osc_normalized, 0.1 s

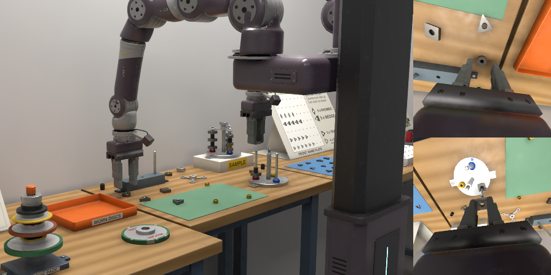R 306 -110 140, 1 0 -100, 0 100 0, 25. L 465 274 42, 0 -1 -100, 0 100 -1, 43. Base. Camera -790 1201 446, 70 -70 -17, -71 -71 0

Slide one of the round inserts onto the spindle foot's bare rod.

[-0.009, 0.001, -0.038, 0.000, 0.000, 0.000, 1.00, -0.002, 0.000, -0.048, 0.000, 0.000, 0.000, 0.09, 0.000, 0.000, 0.000]
